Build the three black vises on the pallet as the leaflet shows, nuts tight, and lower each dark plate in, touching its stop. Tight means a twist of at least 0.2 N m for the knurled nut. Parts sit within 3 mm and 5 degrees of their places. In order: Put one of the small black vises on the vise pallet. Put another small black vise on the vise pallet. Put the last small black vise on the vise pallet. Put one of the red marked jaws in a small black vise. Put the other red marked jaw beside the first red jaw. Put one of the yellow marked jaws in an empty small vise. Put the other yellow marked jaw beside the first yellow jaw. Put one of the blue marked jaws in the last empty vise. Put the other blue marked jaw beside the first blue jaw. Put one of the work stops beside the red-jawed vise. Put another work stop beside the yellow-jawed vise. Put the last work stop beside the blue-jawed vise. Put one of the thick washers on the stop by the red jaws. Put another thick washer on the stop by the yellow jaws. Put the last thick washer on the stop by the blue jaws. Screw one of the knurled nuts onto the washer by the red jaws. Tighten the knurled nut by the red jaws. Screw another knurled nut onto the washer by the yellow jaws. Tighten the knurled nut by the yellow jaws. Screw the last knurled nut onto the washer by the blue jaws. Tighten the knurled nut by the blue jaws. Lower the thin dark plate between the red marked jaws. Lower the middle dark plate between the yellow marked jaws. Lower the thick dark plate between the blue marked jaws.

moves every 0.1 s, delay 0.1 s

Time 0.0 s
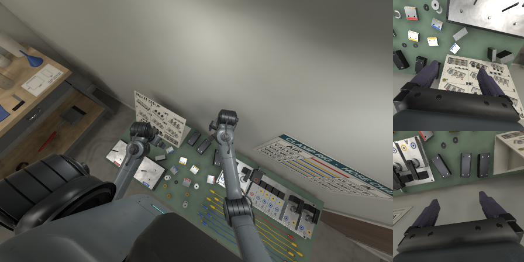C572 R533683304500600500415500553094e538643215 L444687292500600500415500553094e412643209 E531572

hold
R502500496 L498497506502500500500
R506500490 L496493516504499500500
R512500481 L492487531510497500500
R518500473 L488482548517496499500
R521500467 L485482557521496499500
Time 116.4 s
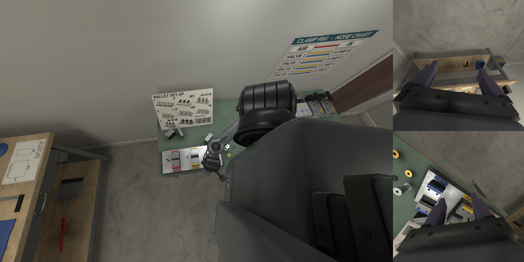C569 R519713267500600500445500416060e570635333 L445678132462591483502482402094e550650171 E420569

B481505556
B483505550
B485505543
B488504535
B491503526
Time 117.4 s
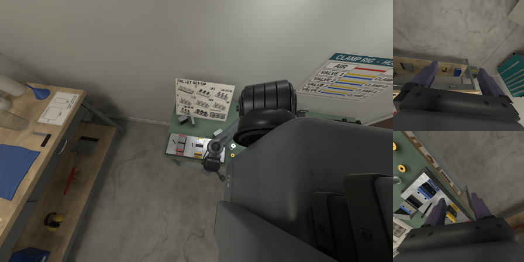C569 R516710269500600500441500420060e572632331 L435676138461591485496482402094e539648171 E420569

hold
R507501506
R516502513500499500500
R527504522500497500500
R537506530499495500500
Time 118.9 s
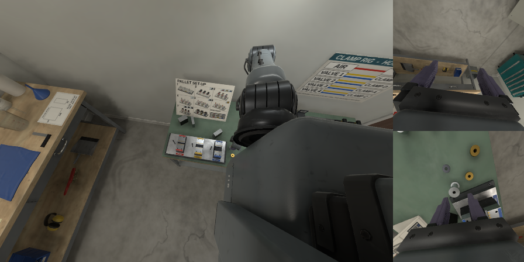C569 R564722310500600500461500408044e564597365 L435673139461591485497482402094e539645172 E420569

R500512500
hold
hold
hold
R500501500
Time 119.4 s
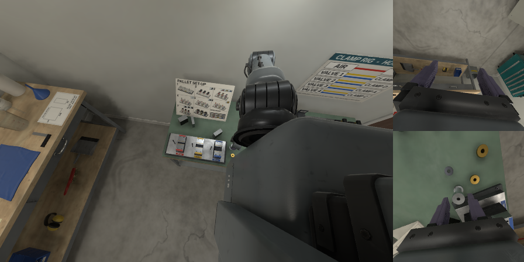C569 R566730309500600500461500408044e565602362 L435676138461591485496482402094e540648171 E420569

R500502500
R500504500
R500505500
R500505500
R499504500
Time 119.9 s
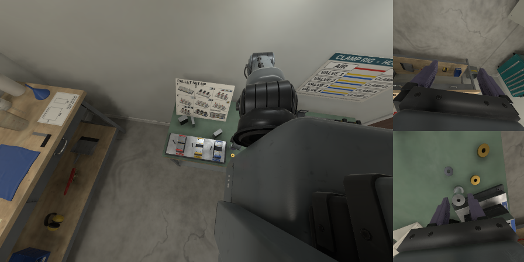C569 R566732309500600500461500408044e566604361 L435676138461591485496482402094e540648171 E420569

R500504500
R500505500
R500505500
R500505500
R501505500
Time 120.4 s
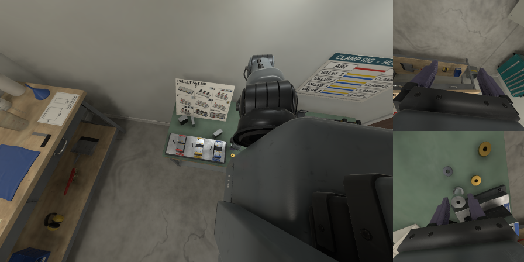C569 R565734309500600500461500408044e566605360 L435676138461591485496482402094e540648171 E420569

R501505500
R500504500
hold
R500501500
hold
hold
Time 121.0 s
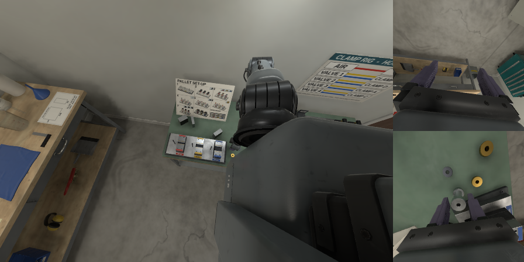C569 R566736309500600500461500408044e566607360 L435676138461591485496482402094e540648171 E420569

R500500500500500500460
R500500500500500500460
R500500500500500500460
R500500500500500500460
R500500500500500500469
hold
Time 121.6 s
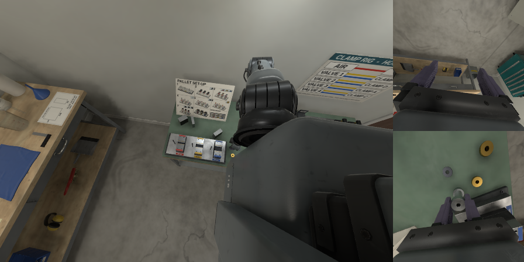C569 R566736309500600500461500408031e566607360 L435676138461591485496482402094e540648171 E420569

R500498500
R500489500
R499477501
R495461501
R489448501
R479445502500498500500
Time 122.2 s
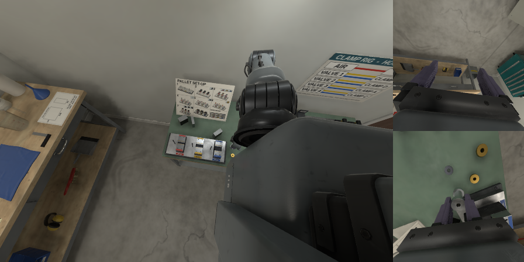C569 R564723309500600500461500408031e564595366 L435676138461591485496482402094e540648171 E420569

R466450502500497501500
R451464502500497501500
R442478503499496500500
R436487503499496500500
R435490504500496500500
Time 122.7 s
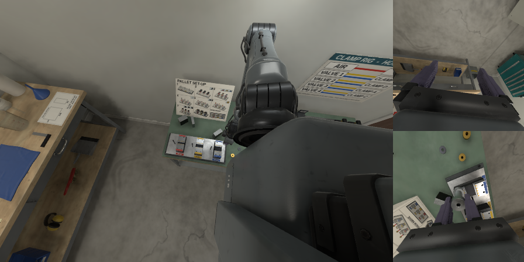C569 R540702311500600499467499406031e554582372 L435676138461591485496482402094e540648171 E420569

R435492504500495500500
R435493505500495499500e478529496
R435493505501496499500
R434492505501496500500
R435493504500496500500
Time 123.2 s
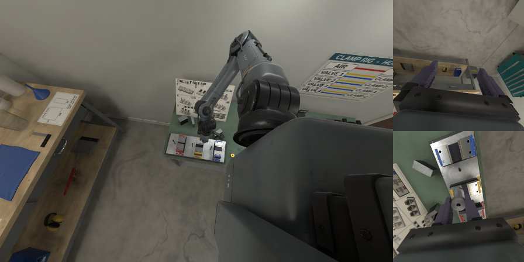C569 R504698313500600499475499403031e542597369 L435676138461591485496482402094e540648171 E420569

R435493504500496500500
R435493503500496500500e456520487
R437496503500497500500e449507489
R442504504501498500500e452501489
R451513503501498500500e462505486
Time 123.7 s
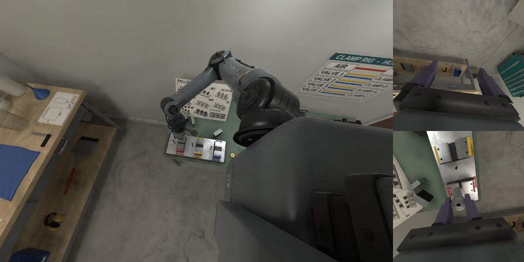C569 R469695316500600499482499402031e518605362 L435675138461591485496482402094e540648171 E420569

R469520501e479509488
R487521500
R498514501
hold
hold
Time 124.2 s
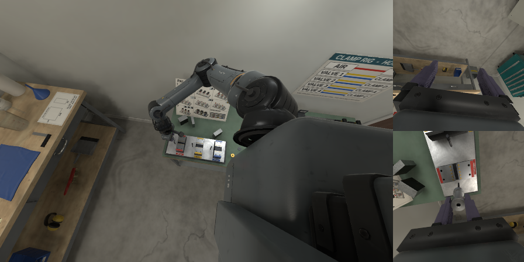C569 R458704316500600500483500401031e512609358 L435676138461591485496482402094e540648171 E420569

hold
hold
R500500499
R500501499
R500503499
R500504500
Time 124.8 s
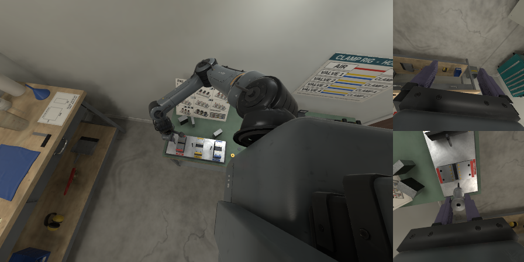C569 R458705316500600500483500401031e512610358 L435676138461591485496482402094e540648171 E420569

R500505500
R500505500
R500505500
R500505500
hold
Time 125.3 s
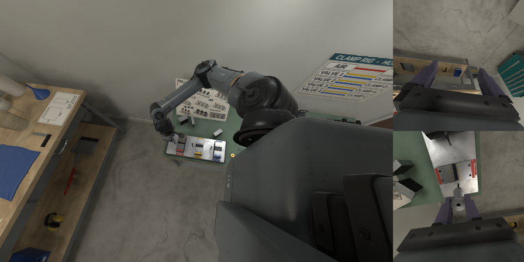C569 R458707316500600500483500401031e512611357 L435676138461591485496482402094e540648171 E420569

hold
hold
R500509501
R500519500
R500526499
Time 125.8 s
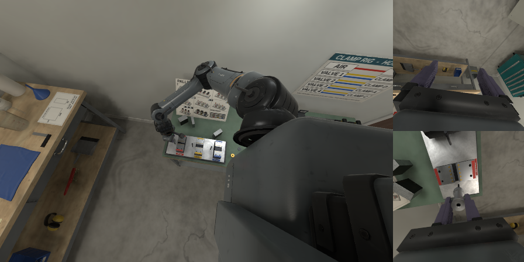C569 R458712316501600500483500401031e512613356 L435676138461591485496482402094e540648171 E420569

R500529500500500501500
R500529500
R500527500
R500520500
R500511500
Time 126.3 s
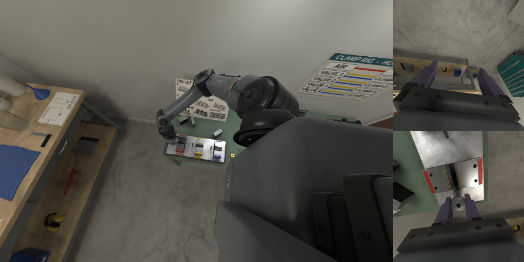C569 R458727316500600500483500401031e512619351 L435676138461591485496482402094e540648171 E420569

R500504500
hold
R500500500
hold
R500500500500500500514
R500500500500500500510
hold
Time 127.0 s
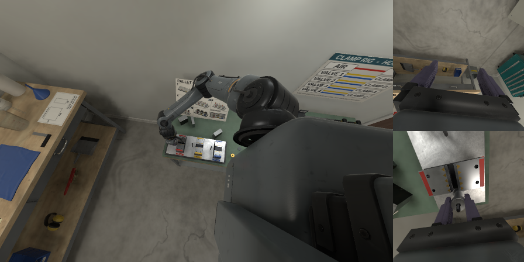C569 R458728316500600500483500401033e512619351 L435676138461591485496482402094e540648171 E420569

hold
R500498500
R500490500
R501478500
R509465499e506483516
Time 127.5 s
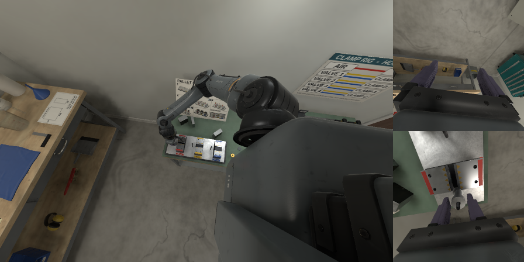C569 R458723316500600500483500401041e513617353 L435676138461591485496482402094e540648171 E420569

R521459496
R540471492
R557488488500500499504
R565498486
R564501486
